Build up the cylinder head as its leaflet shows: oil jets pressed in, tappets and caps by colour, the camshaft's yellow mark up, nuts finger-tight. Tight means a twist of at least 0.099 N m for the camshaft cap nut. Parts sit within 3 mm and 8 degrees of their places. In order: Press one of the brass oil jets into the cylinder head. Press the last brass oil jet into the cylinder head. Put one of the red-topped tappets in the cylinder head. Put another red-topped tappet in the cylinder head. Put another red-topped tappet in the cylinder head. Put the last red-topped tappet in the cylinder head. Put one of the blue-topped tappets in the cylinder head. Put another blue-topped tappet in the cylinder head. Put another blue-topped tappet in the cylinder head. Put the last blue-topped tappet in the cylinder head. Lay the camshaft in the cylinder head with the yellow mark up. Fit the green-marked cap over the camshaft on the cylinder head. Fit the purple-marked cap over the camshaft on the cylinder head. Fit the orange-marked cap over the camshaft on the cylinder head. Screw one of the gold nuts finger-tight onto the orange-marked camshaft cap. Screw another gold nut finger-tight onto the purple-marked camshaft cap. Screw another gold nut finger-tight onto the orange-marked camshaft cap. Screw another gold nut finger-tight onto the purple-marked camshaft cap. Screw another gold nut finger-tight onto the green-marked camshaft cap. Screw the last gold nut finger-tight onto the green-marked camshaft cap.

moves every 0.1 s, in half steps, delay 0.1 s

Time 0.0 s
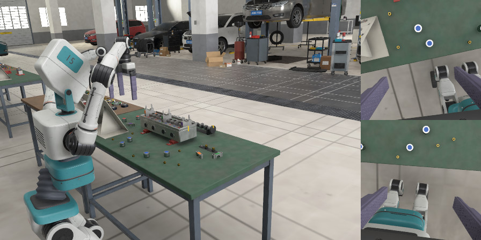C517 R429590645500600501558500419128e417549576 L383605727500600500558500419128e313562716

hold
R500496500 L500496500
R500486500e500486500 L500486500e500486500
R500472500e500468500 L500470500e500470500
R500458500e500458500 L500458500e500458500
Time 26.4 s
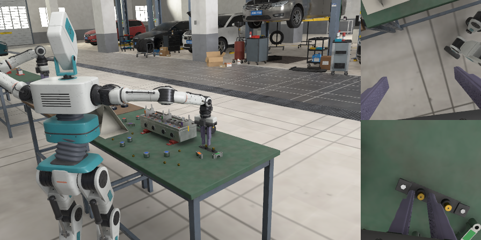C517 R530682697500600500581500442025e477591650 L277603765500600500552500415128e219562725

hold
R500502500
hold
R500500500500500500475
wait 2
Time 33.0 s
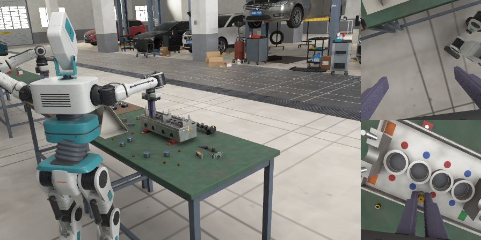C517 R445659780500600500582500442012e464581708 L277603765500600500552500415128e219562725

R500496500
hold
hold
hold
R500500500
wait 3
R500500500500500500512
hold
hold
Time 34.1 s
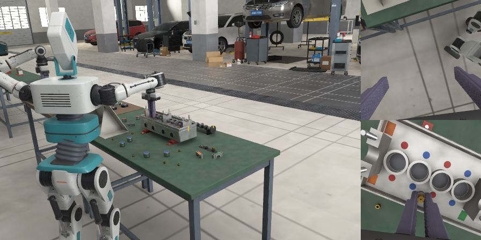C517 R445659780500600500581500442012e464581708 L277603765500600500552500415128e219562725

hold
hold
hold
R501492496
R503472492
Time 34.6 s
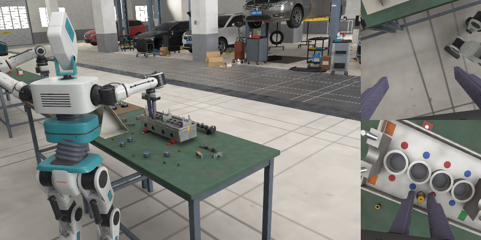C517 R445658779500600500581500442024e464581707 L277603765500600500552500415128e219562725

R510460475
R521470438500502500500
R531486408
R535496398500504500500
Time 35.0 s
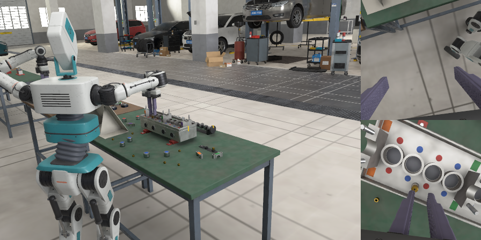C517 R448652770501600501581500441024e471580695 L277603765500600500552500415128e219562725

R535500398498506500503
R535500396498506502500e528510401
R537500396498506502505
R543500397498506500500
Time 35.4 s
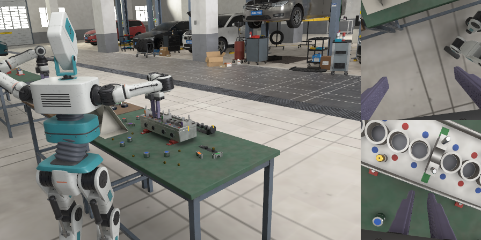C517 R455652748500600501579501438029e477583672 L277603765500600500552500415128e219562725

R548500402498506500500
R554502405498506502500
R563502410498506500504
R570500417498506500500
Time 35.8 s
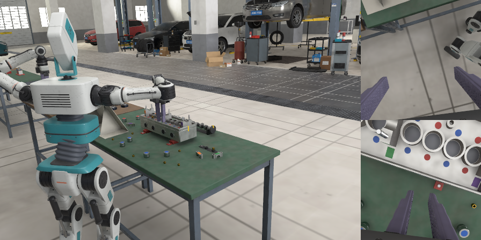C517 R466652726500600501576501435033e477590649 L277603765500600500552500415128e219562725

R576500422
R583500429498504500500
R588502436498506500500
R593500443498506498500
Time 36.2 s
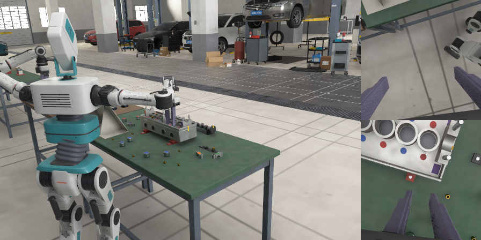C517 R483652710500600501573501432033e472596634 L277603765500600500552500415128e219562725

R596500449498506498503
R599500456498506500500e497506495
R602502462498506498500e503504508
R604504464498506498500
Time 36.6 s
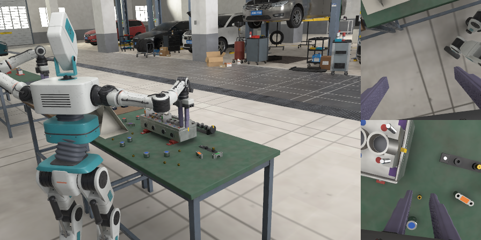C517 R504652699499600501570501429036e471597632 L277603765500600500552500415128e219562725

R604508464498506498500
R602514466500506498500
R598528468500506498500
R593544471499506496500
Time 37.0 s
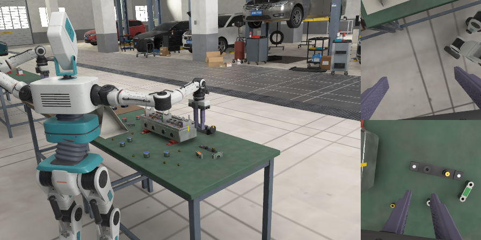C517 R528656689498600501567502425036e474593639 L277603765500600500552500415128e219562725

R578556475499506496500
R551570485
R525574494501504496500
R510558499
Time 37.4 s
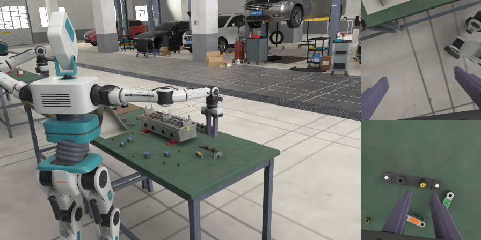C517 R540670685499600500564501423036e476591647 L277603765500600500552500415128e219562725

R504536503
hold
hold
R500500500
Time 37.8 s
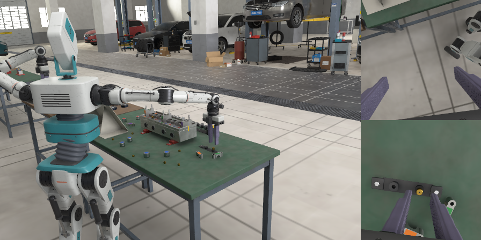C517 R540674685500600500564500423036e477591648 L277603765500600500552500415128e219562725

hold
R500504500
R500512502
R499524504498500500495
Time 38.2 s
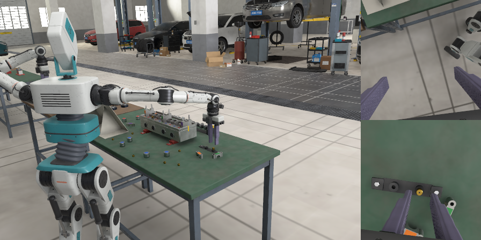C517 R540675685500600500564500423036e477591648 L277603765500600500552500415128e219562725

R499536504
R498538502500500500490
R498528502
R500516500
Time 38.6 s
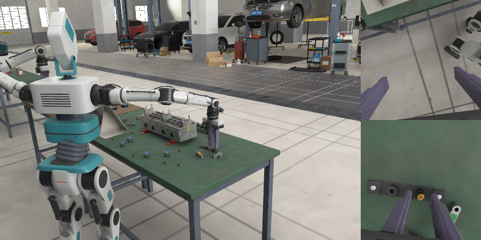C517 R540682686500600499564499423028e477592652 L277603765500600500552500415128e219562725

hold
R500502500
R500500500500500500474
hold
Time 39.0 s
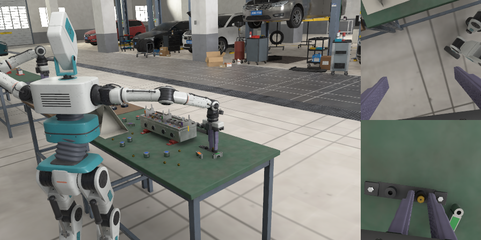C517 R540684686500600500564500423016e477592652 L277603765500600500552500415128e219562725

hold
hold
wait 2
R500480500
R500454500
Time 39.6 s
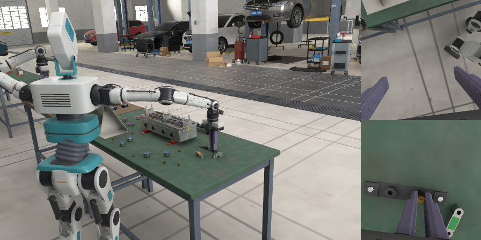C517 R540682686500600500564499423013e477592651 L277603765500600500552500415128e219562725

R500426500
R498406502
R493398507500500502500
R490396515
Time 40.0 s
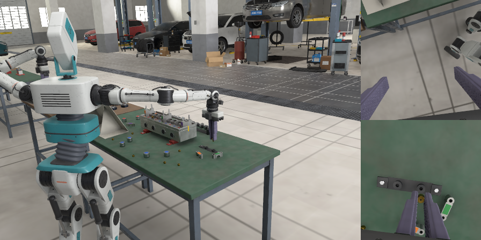C517 R539663686500600500564500423013e476591646 L277603765500600500552500415128e219562725

R482400526
R472408540
R462420555
R454432566
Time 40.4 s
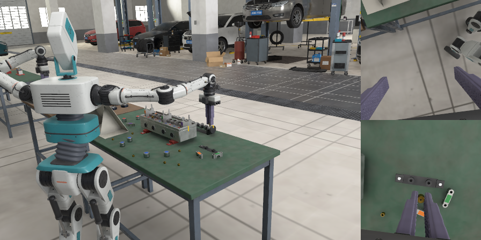C517 R534643695500600500563500423013e477589648 L277603765500600500552500415128e219562725

R448450577
R444466583
R441480587
R439490586
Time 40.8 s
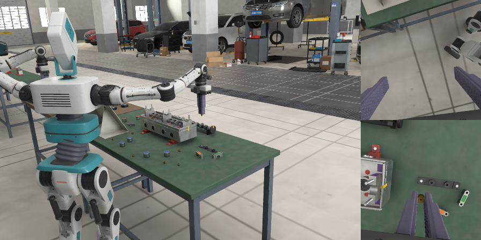C517 R521634715500600499564499423013e478586655 L277603765500600500552500415128e219562725

R439498586e500484542
R441500588e499480546
R441498590e497478552
R439500588e495482560
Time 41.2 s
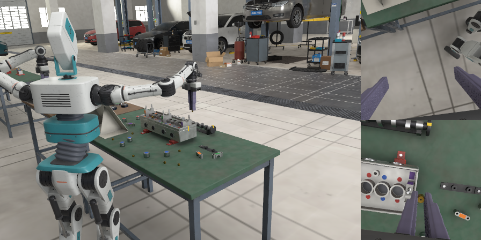C517 R508634734500600499564499423013e478582666 L277603765500600500552500415128e219562725

R441500587
R441508585
R451530574
R462554557
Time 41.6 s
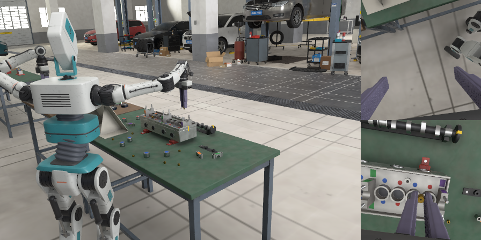C517 R497637750500600499564499423013e476580680 L277603765500600500552500415128e219562725

R477572531
R492576511
R500562502
R500540500
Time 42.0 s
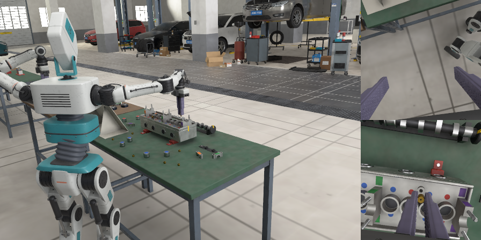C517 R494652754500600499564500423013e476585682 L277603765500600500552500415128e219562725

R500518500
hold
hold
R502500498
R500504498
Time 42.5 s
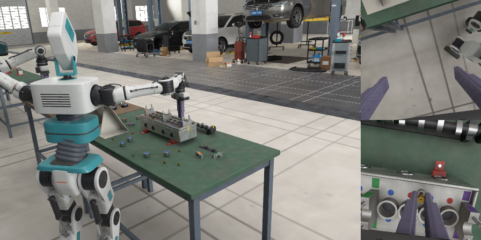C517 R494654754500600500564500423013e476586682 L277603765500600500552500415128e219562725

R500508498
R500512498
R500512498
R500512500
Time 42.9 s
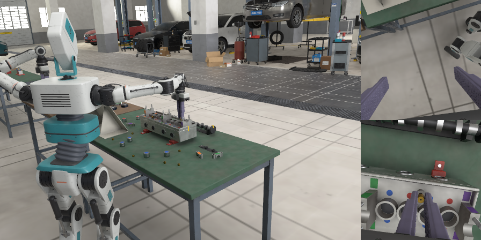C517 R495656754500600500564500423013e476586681 L277603765500600500552500415128e219562725

R500510500
R500512500500500498500
R500512500
R500512500
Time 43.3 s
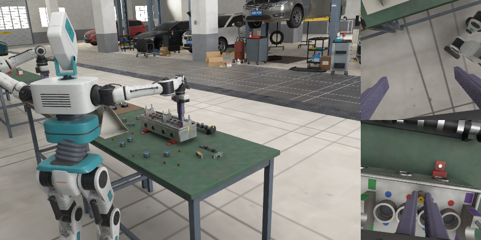C517 R495659754501600500564500423013e476587681 L277603765500600500552500415128e219562725

R500512500
R500516500
R500522498
R500526498
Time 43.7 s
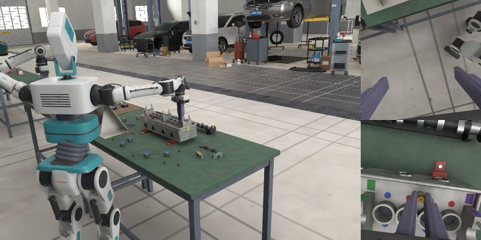C517 R494659754501600501563500423013e476587681 L277603765500600500552500415128e219562725

R502502500
hold
hold
hold
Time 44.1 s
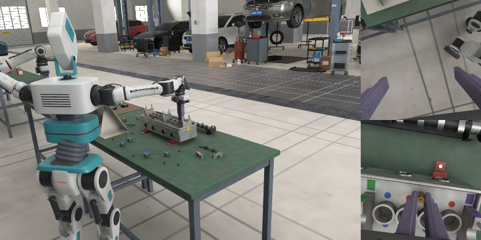C517 R494659754501600500564500423013e476587681 L277603765500600500552500415128e219562725

hold
hold
R502498500
R502496500
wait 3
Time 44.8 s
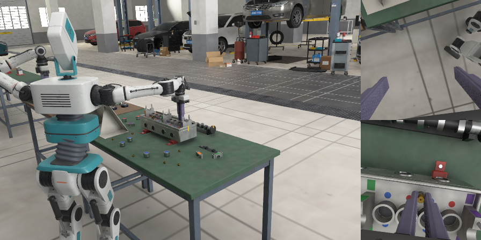C517 R494659754501600500564500423013e476587681 L277603765500600500552500415128e219562725

R500500500
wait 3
R500500500500500500511
hold
hold
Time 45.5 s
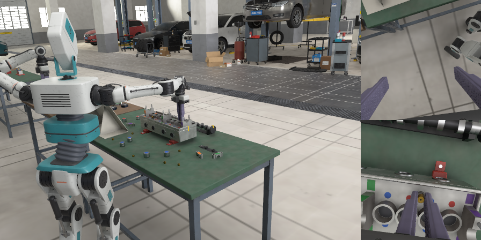C517 R494659754501600500564500423024e476587681 L277603765500600500552500415128e219562725

hold
R500490500
R500470500
R500442500500494500500
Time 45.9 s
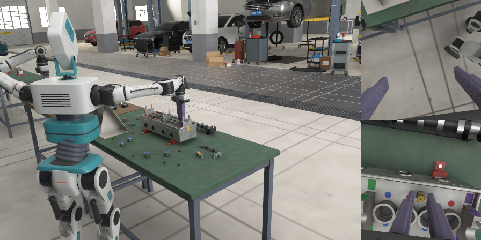C517 R495656754501600500564500423024e476587681 L277603765500600500552500415128e219562725

R500414498500482500500
R500398498500470500506
R498394500498456500500
R487400494498446500513
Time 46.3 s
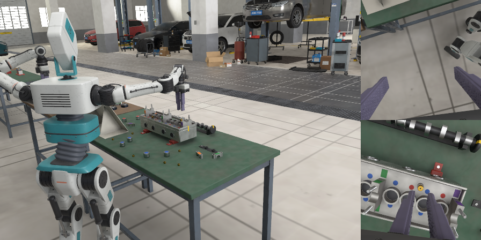C517 R494635754501600501579500439027e475581682 L277603765500600500552500415128e219562725

R458418480498442500500e499472490
R432442468500440500507e505480466
R415472458500442502500e508496457
R404494454498442502500e510512461
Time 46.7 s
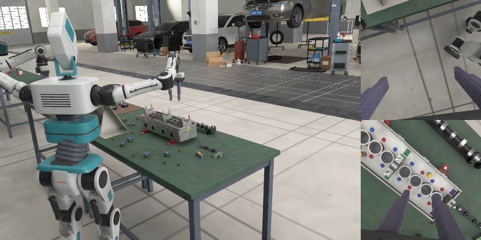C517 R481622748501600501598500479044e476578676 L277603765500600500552500415128e219562725

R400502453498442502500e507512463
R400502451498442502500
R400502451498442502500
R402502454498442502500
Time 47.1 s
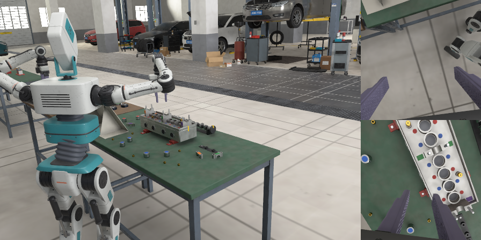C517 R457622737501600501596498529044e477580669 L277603765500600500552500415128e219562725

R407502456497446504500
R419502462497456504500
R441502471
R464502483500494502500
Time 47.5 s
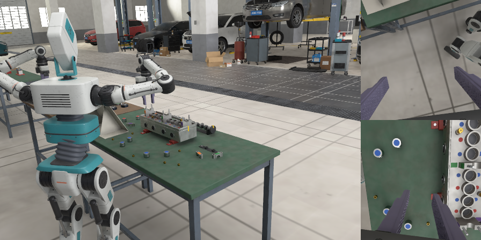C517 R442622730501600500585499552044e477580669 L277603765500600500552500415128e219562725

R485502494
hold
hold
hold
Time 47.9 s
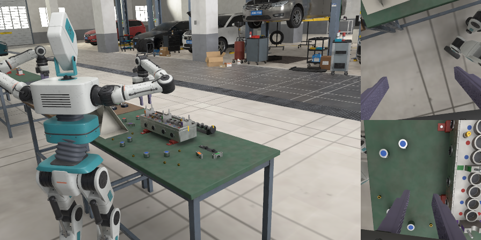C517 R441622729501600500585499553044e477580669 L277603765500600500552500415128e219562725

hold
B500500498
B500500494
B499500489
B499500484
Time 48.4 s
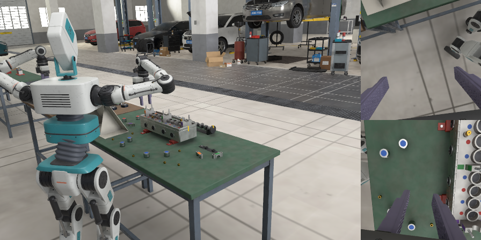C517 R442622727500600500586500551044e477580666 L279603766500600500551500414128e220562727

B499500479
B499500475
B499500470
R500500498 L502500500 B498500465
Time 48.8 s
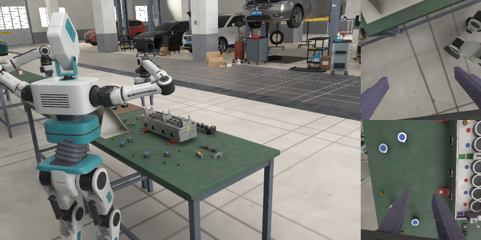C517 R446622721500600500589500545044e477580655 L285603769500600500545500411128e225562735

B498500460
B498500456
B498500452
B497500448
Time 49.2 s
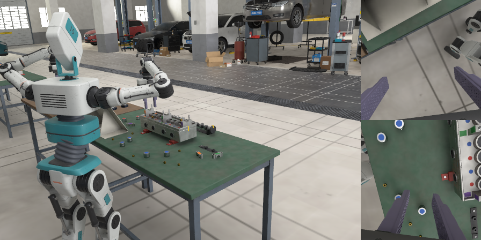C517 R452622703500600500595500532044e474580636 L301603775500600500532500405128e235562749

B497500444
R500500498 B497500441
B497501437
B497501433
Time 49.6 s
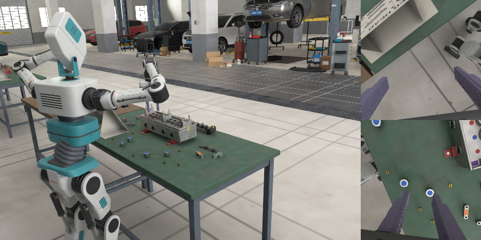C517 R456622684500600500599500517044e466580611 L318603778500600500517500401128e252562765

L500500500 B497500430
B497500428
B496500426
L500500500 B496500423
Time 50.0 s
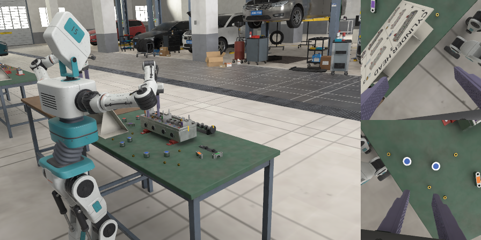C517 R457622653500600500600500492044e450580583 L346603779500600500492500400128e275562781

B496500421
B496501419
B496501417
L500500500 B496500416
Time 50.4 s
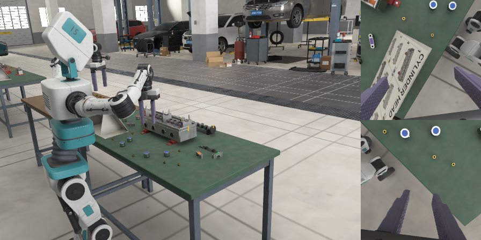C517 R451622627500600500596500471044e426580556 L369603773500600500471500404128e305562791

B496500416
R500500498500502502500 B496500415
B496500414
B496501414
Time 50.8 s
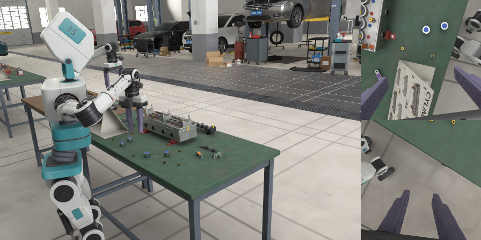C517 R437622597500600500585500447044e394580536 L396603760500600500447500415128e338562794

B496501414
B496500415
B496500416
B496500417
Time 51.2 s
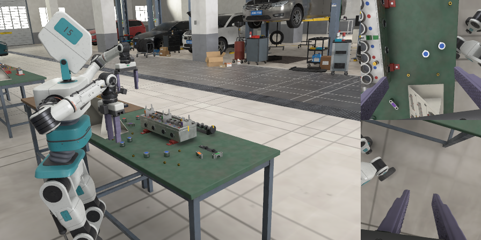C517 R415622573500600500568500426044e358580524 L418603740500600500427500432128e371562788

B496501418
B496501420
B497500422
B497500424
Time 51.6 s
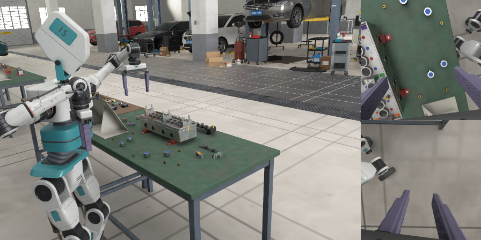C517 R389622555500600500547500412044e322580522 L433603717500600500412500452128e400562775

B497500426
B496500429
B496500432
B497500435
